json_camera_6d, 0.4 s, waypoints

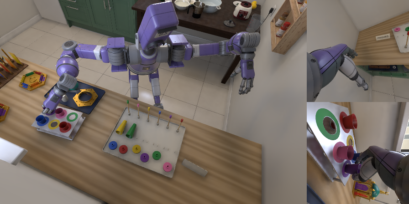R -613 32 945, -75 27 60, -15 82 -56, 34, tips 15 21 124, 24 69 125, 7 71 125, -10 43 55. L 451 -99 875, -5 56 83, -15 -82 55, 96, tips 15 12 123, 21 -106 124, 4 -106 125, -13 -107 122. Base. Camera 944, 5 -56 -83
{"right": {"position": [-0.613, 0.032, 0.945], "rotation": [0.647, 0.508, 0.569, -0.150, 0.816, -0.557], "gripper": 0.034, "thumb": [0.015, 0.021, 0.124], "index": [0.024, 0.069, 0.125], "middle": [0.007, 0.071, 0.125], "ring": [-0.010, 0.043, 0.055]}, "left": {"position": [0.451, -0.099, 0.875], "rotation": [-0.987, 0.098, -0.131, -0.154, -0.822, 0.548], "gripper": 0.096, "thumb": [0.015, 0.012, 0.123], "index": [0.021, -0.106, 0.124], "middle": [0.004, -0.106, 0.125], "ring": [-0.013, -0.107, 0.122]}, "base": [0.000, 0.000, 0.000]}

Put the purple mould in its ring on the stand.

{"right": {"position": [-0.614, 0.041, 0.958], "rotation": [0.657, 0.496, 0.568, -0.144, 0.822, -0.552], "gripper": 0.020, "thumb": [0.016, 0.035, 0.121], "index": [0.023, 0.064, 0.124], "middle": [0.006, 0.065, 0.124], "ring": [-0.010, 0.042, 0.056]}, "left": {"position": [0.450, -0.099, 0.875], "rotation": [-0.987, 0.099, -0.130, -0.154, -0.822, 0.548], "gripper": 0.096, "thumb": [0.015, 0.012, 0.123], "index": [0.021, -0.106, 0.124], "middle": [0.004, -0.106, 0.125], "ring": [-0.013, -0.107, 0.122]}, "base": [0.000, 0.000, 0.000]}
